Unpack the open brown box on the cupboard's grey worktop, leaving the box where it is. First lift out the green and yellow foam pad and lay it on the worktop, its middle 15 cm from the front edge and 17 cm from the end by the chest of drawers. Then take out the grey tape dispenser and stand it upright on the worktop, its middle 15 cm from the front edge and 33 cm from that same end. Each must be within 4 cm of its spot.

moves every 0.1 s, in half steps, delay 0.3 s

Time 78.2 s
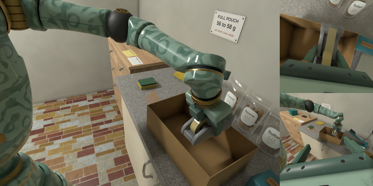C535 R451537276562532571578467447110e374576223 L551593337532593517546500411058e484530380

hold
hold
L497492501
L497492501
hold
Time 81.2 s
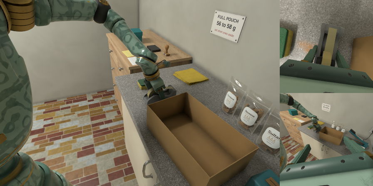C535 R451537276562532571578467447110e374575223 L524620409534593512533500406058e457530440

hold
L500502500500500500524
hold
hold
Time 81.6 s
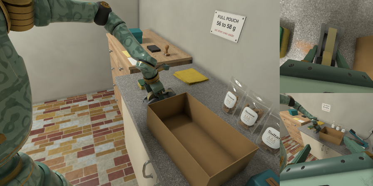C535 R451537276562532571578467447110e374575223 L524623409534593512533500406058e458531439

L498500499
L498496499
L496478500
L494456499
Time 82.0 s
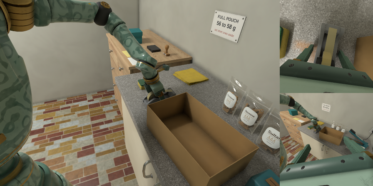C535 R451537276562532571578467447110e374575223 L524624409534593512533500406082e458531439

L490432497
L485412494
L477404492
L469406490
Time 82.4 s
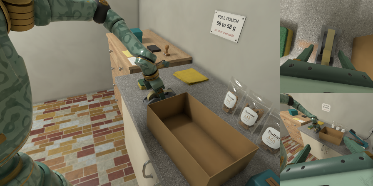C535 R451537276562532571578467447110e374575223 L523617409534593512533500406082e457529441

L462410486
L460418485
L466438488
L474458493
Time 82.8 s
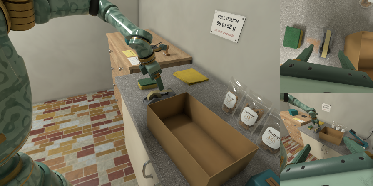C535 R451537276562532571578467447110e374576223 L518597407535593512533500406082e450523447

L486478497
hold
hold
hold
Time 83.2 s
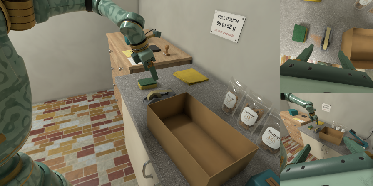C535 R451537276562532571578467447110e374576223 L511585405535593512533500406082e445519450

hold
hold
L499502497
hold
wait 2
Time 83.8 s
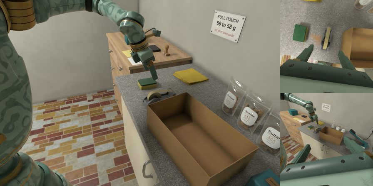C535 R451537276562532571578467447110e374575223 L511585405534593512533500406082e444519450

hold
hold
hold
hold
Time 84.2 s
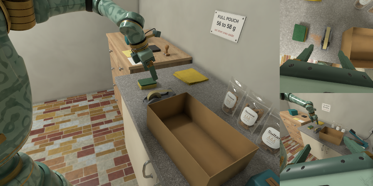C535 R451537276562532571578467447110e374575223 L511585404534593512533500406082e445519450

hold
hold
hold
hold
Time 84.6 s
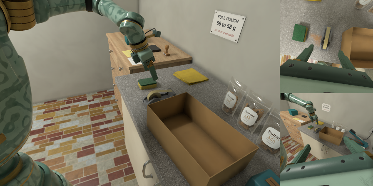C535 R451537276562532571578467447110e374575223 L511585404534593512533500406082e445519450

done
